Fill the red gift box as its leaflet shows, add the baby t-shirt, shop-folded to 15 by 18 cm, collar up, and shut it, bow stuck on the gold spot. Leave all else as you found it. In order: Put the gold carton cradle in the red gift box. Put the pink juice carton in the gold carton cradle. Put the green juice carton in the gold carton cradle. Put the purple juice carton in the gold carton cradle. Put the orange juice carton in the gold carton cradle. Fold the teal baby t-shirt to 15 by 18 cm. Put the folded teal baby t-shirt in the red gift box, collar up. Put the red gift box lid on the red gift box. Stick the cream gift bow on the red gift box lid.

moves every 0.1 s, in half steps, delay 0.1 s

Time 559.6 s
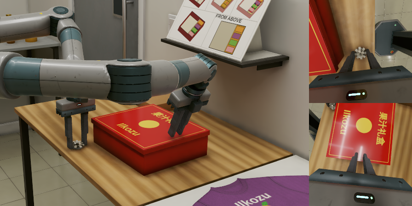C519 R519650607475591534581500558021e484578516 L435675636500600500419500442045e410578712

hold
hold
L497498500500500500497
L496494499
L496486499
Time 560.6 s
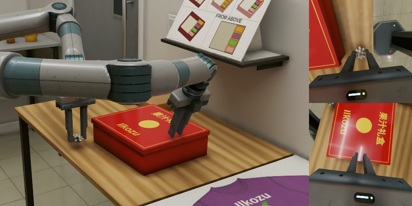C519 R519650607475591534581500558021e484578516 L435666636500600500419500441040e409572713

L510406498500500500497
L517406499
L524418497
L537436498
L552454498
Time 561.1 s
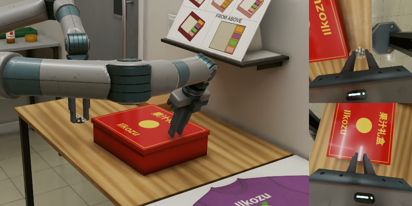C519 R519650607475591534581500558021e484578516 L439649636500600500419500441038e407562712

L569464497500500500497
L586472496
L596478494
L602482496
R497498500 L600488498
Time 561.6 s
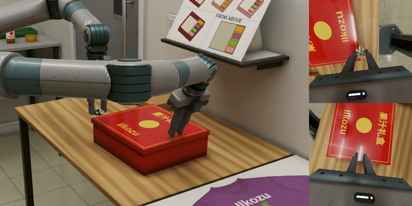C519 R519650607475591534581500558021e484578516 L456643635499600499419499442037e410560706

L599494499
R497500500 L602500499
L605504499
L606508500
R496500502 L603512500503500497497
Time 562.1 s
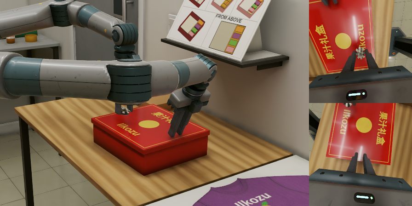C519 R519650607476591534581500558021e484578516 L479642635499600499419498442036e417565695

R494502500 L589516501
L571518501
R497502500 L551520502
R497502500 L533524502500500497500
R497504500 L519526503
